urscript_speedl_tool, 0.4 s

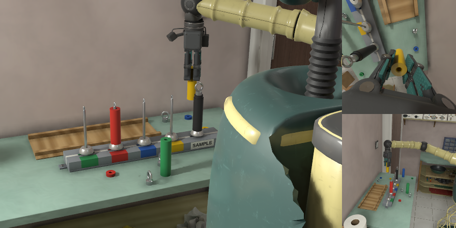R 80 508 1588, 0 100 0, 12 0 99, 28. Base. Camera 709, 1 38 92, 100 -2 0

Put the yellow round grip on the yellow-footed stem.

speedl(in_tool([0.098, -0.163, -0.113, 0.00, 0.00, 0.00]), a=5)
rq_move(213)
set_base([0.000, 0.000, -0.002])
